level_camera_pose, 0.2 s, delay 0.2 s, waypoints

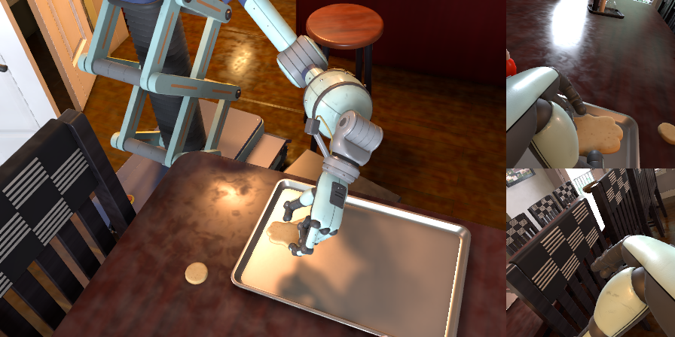R -584 573 785, 85 48 -20, -23 0 -97, 96, tips 15 -12 123, 21 106 124, 4 106 125, -13 107 122. L 11 718 491, -69 72 -7, -11 -1 99, 30, tips 15 -16 108, 16 -79 109, 6 -44 69, -10 -41 61. Camera 783, -5 74 67, 100 7 0
R354643446585548480477500403096t500500500i500500500m500500500r500500500 L503679373431572493489499599030t500500500i500500500m500500500r500500500

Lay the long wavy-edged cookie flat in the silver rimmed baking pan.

L516684366446582481467500594027t500498500i501503498
